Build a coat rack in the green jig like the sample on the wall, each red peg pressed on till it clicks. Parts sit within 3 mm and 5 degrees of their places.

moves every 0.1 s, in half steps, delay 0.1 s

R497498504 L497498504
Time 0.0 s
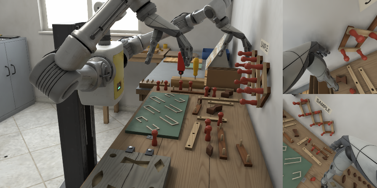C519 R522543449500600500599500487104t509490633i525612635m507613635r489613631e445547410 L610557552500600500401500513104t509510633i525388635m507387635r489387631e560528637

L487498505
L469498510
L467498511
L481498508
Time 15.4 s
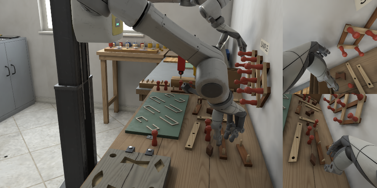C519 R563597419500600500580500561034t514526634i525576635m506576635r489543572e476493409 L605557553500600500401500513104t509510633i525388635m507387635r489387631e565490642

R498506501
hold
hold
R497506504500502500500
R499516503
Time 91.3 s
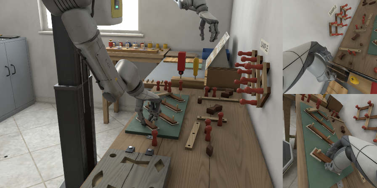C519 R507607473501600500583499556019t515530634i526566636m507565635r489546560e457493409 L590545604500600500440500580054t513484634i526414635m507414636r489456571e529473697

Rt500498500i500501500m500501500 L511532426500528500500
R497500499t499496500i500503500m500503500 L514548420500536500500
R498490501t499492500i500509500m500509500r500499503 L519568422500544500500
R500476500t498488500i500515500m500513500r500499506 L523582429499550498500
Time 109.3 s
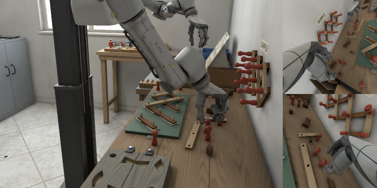C519 R559593448500600501592500539042t514521634i526579635m507579636r489544572e478484410 L573548584501600501441500581046t513480634i526418635m506419635r489457571e530508688

L555478577
L546484564500498500500
L537492553
L525500539
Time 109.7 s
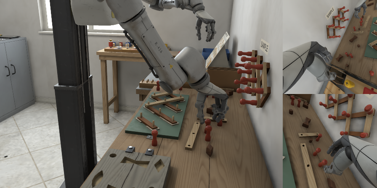C519 R559593448500600501592500539042t514521634i526579635m507579636r489544572e478484410 L585543601500600500440500580046t513480634i526418635m506419635r489457571e524495697

L517506527
hold
L500500504
R498498501
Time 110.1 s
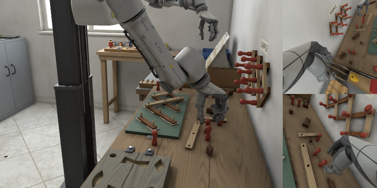C519 R559593448500600501592500539042t514521634i526579635m507579636r489544572e478484410 L589544607500600500440500580046t513480634i526418635m506419635r489457571e523493699

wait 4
R501496502 L496500500
hold
R498498501 L498500501
hold
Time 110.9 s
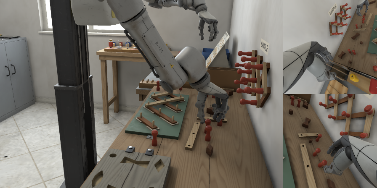C519 R559593448500600501592500539042t514521634i526579635m507579636r489544572e479484410 L589544607500600500440500580046t513480634i526418635m506419635r489457571e522493699

hold
R497520499t501504500i500497500m500496500
R496542500497502499500t501507500i500493500m500492500
R496548502t502510500i500490500m500490500
R498542501t502511500i500489500m500489500
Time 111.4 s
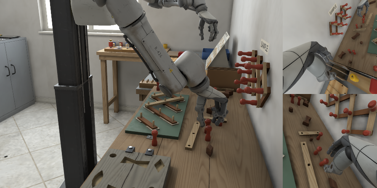C519 R559597448500600500592500538035t514525634i526576635m507576636r489544572e478488411 L589544607500600500440500580046t513480634i526418635m506419635r489457571e523493699

R496530502t502510500i500489500m500489499
R496516502t501508500i500495500m500494499
Rt500503500i500495500m500496500
R498500501i500499500m500501500
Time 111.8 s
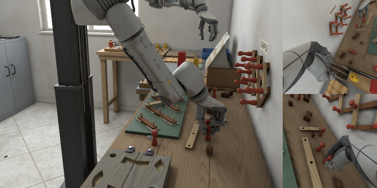C519 R559604448500600500593500538010t516537634i526564636m507563635r489544572e478495412 L589544607500600500440500580046t513480634i526418635m506419635r489457571e523493699

Rt500503499i499497499m500497499r500500499
Rt501508497i499495498m500495498r500500497
Rt501509497
Rt500508498r500500497
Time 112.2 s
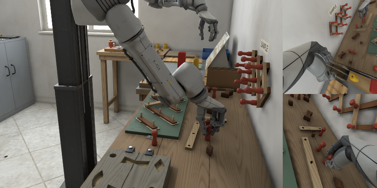C519 R559604448500600500593500538007t517539634i525562635m507562635r489544571e478495412 L589544607500600500440500580046t513480634i526418635m506419635r489457571e523493699

Rt500507498r500500497
R498496501t500507498i499496499m500496498r500500497
R498484501t500507498r500500497
R497470504
